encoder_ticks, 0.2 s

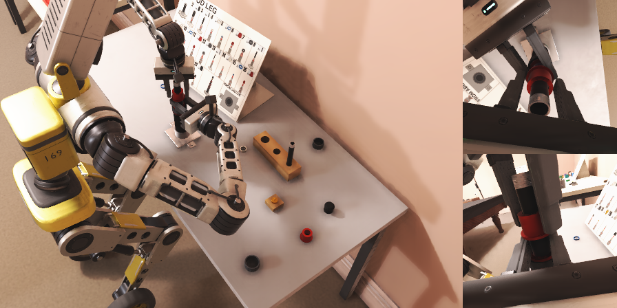R joints 53 51 -78 112 -19 40 -101, 333 3 161, -18 98 0, 98 18 0, 25. L joints 125 14 -109 110 -60 71 142, 334 -1 194, 0 0 -100, -83 56 -1, 43. Torso joints 270. Base. Camera -117 -929 1186, 35 51 -78, 82 -57 0
2653,2626,1163,3325,1832,2507,900,25,3466,2204,809,3300,1361,2857,3663,43,270,0,0,2048

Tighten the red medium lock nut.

2653,2626,1163,3324,1831,2505,900,0,3488,2196,787,3301,1381,2836,3816,3,270,0,0,2048
